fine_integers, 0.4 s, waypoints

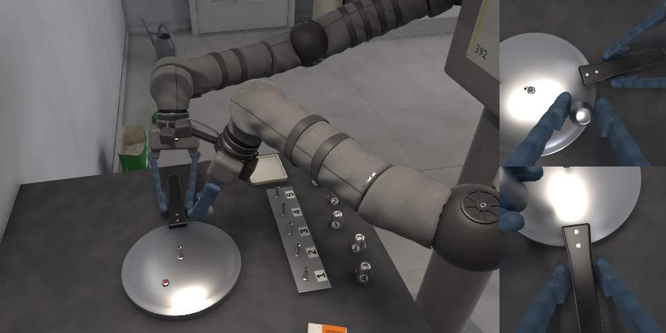R 715 -51 31, 10 43 -90, 99 0 11, 33. L 664 31 93, 41 -18 -89, -42 -91 -1, 30. Camera 685 650 666, -14 -77 -62, -98 19 -2
71502,-5149,3077,-19917,-20413,-5724,3288,66445,3098,9318,29005,-6480,6863,3028

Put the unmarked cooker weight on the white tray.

71512,-5138,2984,-19904,-20455,-5750,0,55136,-10131,8924,27989,-8888,6510,2064
